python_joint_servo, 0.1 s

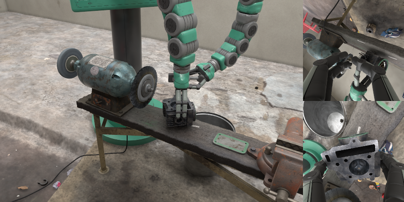R joints -18 27 -4 15 4 13 40, 655 52 527, -3 1 -100, 96 -29 -3, 121, tips 0 -70 146, 12 67 147, -12 70 146. L joints 41 31 -9 22 -99 -22 -64, 512 147 518, 19 -90 -39, 83 36 -44, 3, tips 0 4 144, 12 -21 146, -12 -11 144. Camera 1404 -304 1059, -81 26 -53, 31 95 0
right.servo_j([-0.315, 0.475, -0.071, 0.258, 0.063, 0.234, 0.705])
right.gripper.move(0.121)
right.move_thumb(0.000, -0.070, 0.146)
right.move_index(0.012, 0.067, 0.147)
right.move_middle(-0.012, 0.070, 0.146)
left.servo_j([0.712, 0.549, -0.166, 0.385, -1.734, -0.380, -1.116])
left.gripper.move(0.003)
left.move_thumb(0.000, 0.004, 0.144)
left.move_index(0.012, -0.021, 0.146)
left.move_middle(-0.012, -0.011, 0.144)

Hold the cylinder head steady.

right.servo_j([-0.366, 0.470, -0.031, 0.263, 0.041, 0.229, 1.018])
right.gripper.move(0.106)
right.move_thumb(0.000, -0.043, 0.151)
right.move_index(0.012, 0.045, 0.150)
right.move_middle(-0.012, 0.046, 0.151)
left.gripper.move(0.000)
left.move_thumb(0.000, -0.005, 0.139)
left.move_index(0.012, -0.022, 0.146)
left.move_middle(-0.012, 0.000, 0.139)
